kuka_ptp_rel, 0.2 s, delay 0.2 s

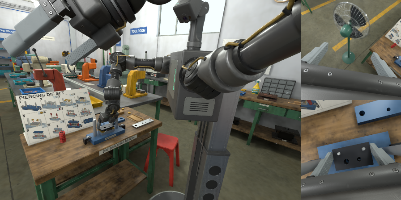R joints 94 -1 -133 101 -71 -21 57, 522 -163 76, 37 -33 -87, -68 -74 -1, 93. L joints 28 116 14 140 -65 4 -39, 409 449 531, 80 4 -60, -6 -99 -15, 110. Torso joints 796. Base. Camera 237 702 536, 0 -96 -29, -100 -1 6

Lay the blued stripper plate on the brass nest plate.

R: PTP_REL {A1 0.01, A2 0.26, A3 -0.09, A4 0.57, A5 -0.06, A6 -0.29, A7 0.31}
R: GRIP(83.5)
L: PTP_REL {A1 -0.08, A2 0.03, A3 0.03, A4 -0.01, A5 0.04, A6 -0.02, A7 0.02}
